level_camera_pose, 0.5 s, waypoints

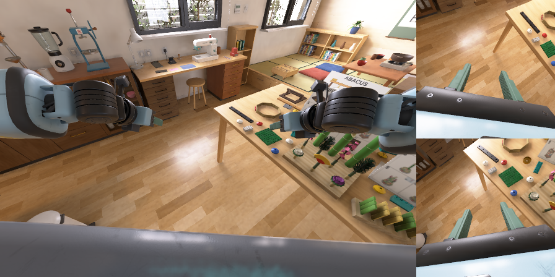R 254 308 362, -6 74 67, 100 0 9, 60. L -204 309 391, 12 74 66, 98 0 -19, 60. Base. Head 3 45. Camera 671, 0 71 70, 100 0 0
R563577341494574567600500509060 L449577348512574566598500481060 B500500500 E500500

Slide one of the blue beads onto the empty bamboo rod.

R563577340 L449577347 B525515457 E500499
